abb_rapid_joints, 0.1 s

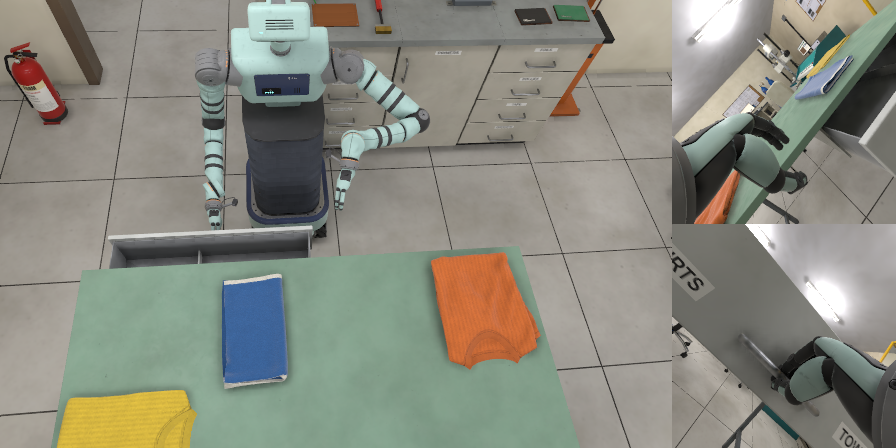R joints 2 7 1 91 8 7 -5, 527 -268 665, 77 0 -64, 64 0 77, 0, tips 13 35 102, 17 40 104, 3 36 104. L joints 46 62 -37 132 42 -77 82, 534 168 899, 41 -10 -91, -88 22 -42, 44, tips 13 -11 104, 17 -68 105, 3 -68 105. Torso joints 172. Base. Camera 1387 -10 2289, -48 10 -87, 10 99 6
T_ROB_R: MoveAbsJ [2.1,7.1,0.6,91.4,7.9,7.1,-4.7], vmax, fine, tool0;
T_ROB_R: g_MoveTo 0.0;
T_ROB_R: Set_thumb [13.0,34.6,102.1];
T_ROB_R: Set_index [17.3,40.3,104.1];
T_ROB_R: Set_middle [3.5,36.2,103.6];
T_ROB_L: MoveAbsJ [46.0,62.4,-37.1,131.6,41.9,-77.4,82.4], vmax, fine, tool0;
T_ROB_L: g_MoveTo 44.3;
T_ROB_L: Set_thumb [12.7,-11.1,104.0];
T_ROB_L: Set_index [17.5,-67.9,105.1];
T_ROB_L: Set_middle [3.5,-68.0,105.1];
Set_torso [172.5];
Set_base [0.0,0.0,0.0];

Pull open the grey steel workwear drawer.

T_ROB_R: MoveAbsJ [-2.9,7.3,-0.4,95.7,7.6,8.1,-4.7], vmax, fine, tool0;
T_ROB_R: Set_thumb [18.0,63.4,83.9];
T_ROB_R: Set_index [15.4,18.1,90.6];
T_ROB_R: Set_middle [4.7,27.1,97.5];
T_ROB_L: MoveAbsJ [45.9,62.4,-37.1,131.7,41.8,-77.5,82.5], vmax, fine, tool0;
T_ROB_L: g_MoveTo 44.6;
T_ROB_L: Set_thumb [12.8,-10.8,104.0];
T_ROB_L: Set_index [17.4,-68.2,105.1];
T_ROB_L: Set_middle [3.5,-67.4,105.1];
Set_base [0.1,0.0,0.0];
